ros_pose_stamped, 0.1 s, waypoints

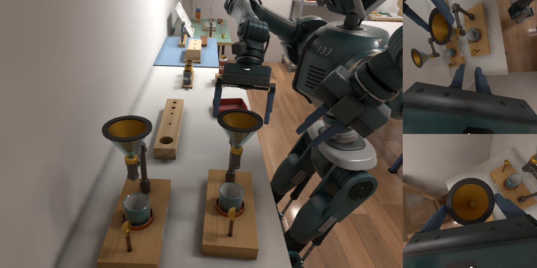R 390 250 333, 19 59 -78, 94 -33 -2, 110. L 299 415 382, 41 -32 -85, -66 54 -52, 24. Base. Camera 552 863 669, -9 -84 -53, -100 9 3
right_pose: {position: {x: 0.3897, y: 0.2496, z: 0.3331}, orientation: {x: -0.773, y: -0.544, z: -0.262, w: 0.198}}
right_gripper: {position: 0.1100}
left_pose: {position: {x: 0.2990, y: 0.4151, z: 0.3816}, orientation: {x: -0.415, y: 0.869, z: -0.242, w: 0.118}}
left_gripper: {position: 0.0243}
base: {forward: 0.0000, left: 0.0000, turn_left: 0.000}

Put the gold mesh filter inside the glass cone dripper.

right_pose: {position: {x: 0.3916, y: 0.1996, z: 0.3522}, orientation: {x: -0.772, y: -0.544, z: -0.262, w: 0.198}}
left_pose: {position: {x: 0.2991, y: 0.4145, z: 0.3819}, orientation: {x: -0.412, y: 0.870, z: -0.244, w: 0.116}}
base: {forward: -0.0001, left: 0.0000, turn_left: 0.000}
